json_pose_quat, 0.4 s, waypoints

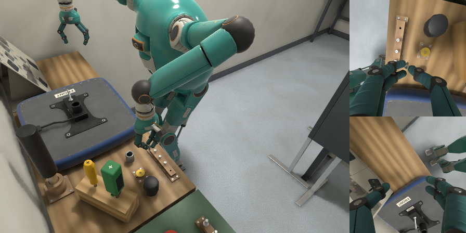R 417 -188 990, 0 -1 -100, -89 46 0, 75, tips 0 -47 145, 12 46 147, -12 46 146. L 333 473 871, -1 0 -100, 96 26 -1, 3, tips 0 9 145, 12 -12 147, -12 -10 146. Base. Camera 535 989 1523, -37 -63 -68, -88 48 4
{"right": {"position": [0.417, -0.188, 0.990], "rotation": [0.003, 0.519, -0.855, 0.003], "gripper": 0.075, "thumb": [0.000, -0.047, 0.145], "index": [0.012, 0.046, 0.147], "middle": [-0.012, 0.046, 0.146]}, "left": {"position": [0.333, 0.473, 0.871], "rotation": [0.006, -0.607, -0.795, 0.004], "gripper": 0.003, "thumb": [0.000, 0.009, 0.145], "index": [0.012, -0.012, 0.147], "middle": [-0.012, -0.010, 0.146]}, "base": [0.000, 0.000, 0.000]}

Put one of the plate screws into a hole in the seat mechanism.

{"right": {"thumb": [0.000, -0.047, 0.146]}, "left": {"position": [0.385, 0.395, 0.899], "rotation": [0.012, -0.533, -0.846, 0.012], "gripper": 0.000, "thumb": [0.000, 0.007, 0.145], "index": [0.012, -0.009, 0.146], "middle": [-0.012, -0.009, 0.146]}}
